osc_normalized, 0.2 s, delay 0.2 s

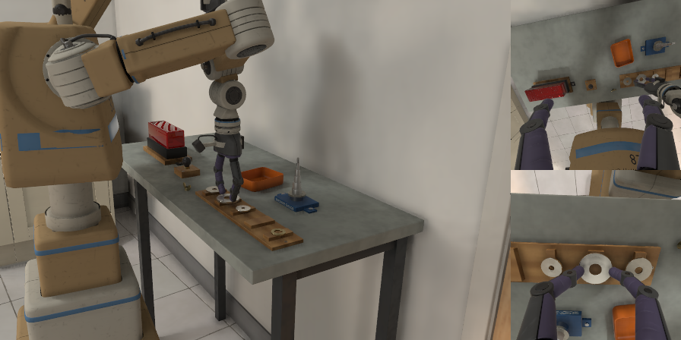R 344 -155 35, 0 0 -100, -12 99 0, 37, tips 0 -26 147, 0 28 147. L 401 82 345, 0 0 -100, 0 -100 0, 126, tips 0 75 146, 0 -74 147. Base. Camera -38 -1162 437, 39 87 -31, 91 -41 1

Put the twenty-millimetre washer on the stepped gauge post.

[0.002, -0.002, 0.056, 0.000, 0.000, 0.000, 0.65, 0.000, 0.000, 0.000, 0.000, 0.000, 0.000, 0.000, 0.000, 0.000, 0.000, 0.000, 0.000, -1.00, 0.000, 0.000, 0.000, 0.000, 0.000, 0.000, 0.000, 0.000, 0.000]
